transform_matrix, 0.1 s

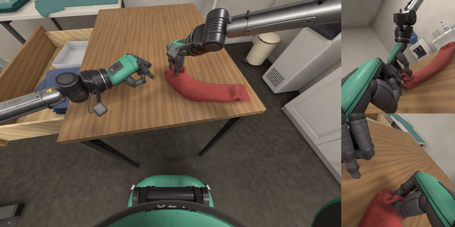R 573 -13 870, 11 8 -99, 82 56 14, 2, tips 16 36 125, 22 52 126, 4 53 127, -13 48 122, -27 49 109. L 500 69 891, 41 -58 -70, -41 57 -71, 0, tips 21 -44 81, 17 -48 125, 6 -44 74, -10 -40 66, -22 -39 60. Base. Head 0 46. Camera 177 0 1185, 51 0 -86, 0 -100 0
right matrix: -0.568 0.815 0.114 0.573 0.823 0.562 0.082 -0.013 0.003 0.141 -0.990 0.870; gripper: 0.002; thumb: 0.016 0.036 0.125; index: 0.022 0.052 0.126; middle: 0.004 0.053 0.127; ring: -0.013 0.048 0.122; little: -0.027 0.049 0.109
left matrix: -0.813 -0.415 0.409 0.500 -0.582 0.566 -0.583 0.069 0.010 -0.712 -0.702 0.891; gripper: 0.000; thumb: 0.021 -0.044 0.081; index: 0.017 -0.048 0.125; middle: 0.006 -0.044 0.074; ring: -0.010 -0.040 0.066; little: -0.022 -0.039 0.060
base: 0.000 0.000 0.000
head: 0.001 0.801

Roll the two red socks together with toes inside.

right matrix: -0.568 0.798 0.199 0.570 0.823 0.550 0.142 -0.015 0.004 0.245 -0.970 0.876; gripper: 0.000; thumb: 0.021 0.080 0.100; index: 0.018 0.024 0.112; middle: 0.005 0.038 0.119; ring: -0.013 0.047 0.122; little: -0.027 0.050 0.109
left matrix: -0.813 -0.415 0.409 0.500 -0.582 0.567 -0.583 0.069 0.010 -0.712 -0.702 0.891; index: 0.018 -0.048 0.125; middle: 0.006 -0.043 0.075; ring: -0.010 -0.040 0.067; little: -0.022 -0.038 0.060
head: 0.001 0.799
